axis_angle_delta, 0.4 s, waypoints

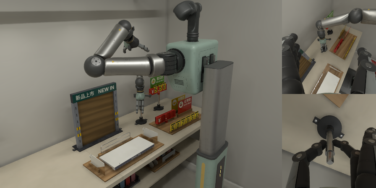R 617 -196 130, -3 -1 -100, -53 85 0, 10, tips 0 -13 144, 23 84 143, 0 14 146, -23 86 142. L 415 72 682, 37 -77 -52, -92 -40 -6, 126, tips 0 76 145, 23 -74 147, 0 -74 147, -23 -74 147. Base. Camera -582 1177 898, 62 -71 -33, -76 -65 -2

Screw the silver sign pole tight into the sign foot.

right position: 0.0 0.2 -0.2; rotation: -0.03 -0.02 -1.00 49.1; gripper: 0.0; thumb: 0.0 2.5 -1.4; index: 0.0 0.5 -0.4; middle: 0.0 -3.8 -2.4; ring: 0.0 0.1 0.0
left position: 0.1 0.0 0.0
base: 0.0 0.0 0.0
